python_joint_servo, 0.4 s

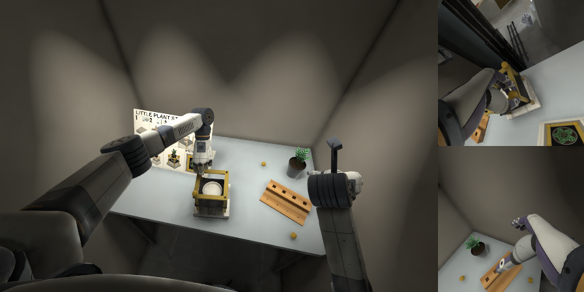R joints 6 13 -17 130 -32 -102 103, 499 -269 1161, 64 6 -76, 9 -100 0, 96, tips 15 -12 123, 21 106 124, 4 106 125, -13 107 122, -28 104 102. L joints 61 16 -70 43 84 -107 -144, 546 179 1007, 0 0 -100, 98 18 0, 14, tips 20 -32 124, 24 -62 126, 5 -61 125, -10 -40 61, -19 -34 62. Torso joints 938. Base. Camera 128 16 1648, 65 13 -75, 19 -98 0
right.servo_j([0.099, 0.220, -0.295, 2.262, -0.564, -1.778, 1.791])
right.gripper.move(0.096)
right.move_thumb(0.015, -0.012, 0.123)
right.move_index(0.021, 0.106, 0.124)
right.move_middle(0.004, 0.106, 0.125)
right.move_ring(-0.013, 0.107, 0.122)
right.move_little(-0.028, 0.104, 0.102)
left.servo_j([1.062, 0.274, -1.223, 0.746, 1.472, -1.874, -2.507])
left.gripper.move(0.014)
left.move_thumb(0.020, -0.032, 0.124)
left.move_index(0.024, -0.062, 0.126)
left.move_middle(0.005, -0.061, 0.125)
left.move_ring(-0.010, -0.040, 0.061)
left.move_little(-0.019, -0.034, 0.062)
torso.move(0.938)
base.move(0.000, 0.000, 0.000)

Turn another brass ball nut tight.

right.servo_j([0.097, 0.220, -0.297, 2.261, -0.565, -1.777, 1.793])
left.servo_j([1.006, 0.373, -1.128, 0.855, 1.568, -1.753, -2.170])
left.gripper.move(0.025)
left.move_thumb(0.019, -0.026, 0.124)
left.move_index(0.024, -0.069, 0.126)
left.move_middle(0.004, -0.067, 0.125)
left.move_ring(-0.010, -0.040, 0.060)
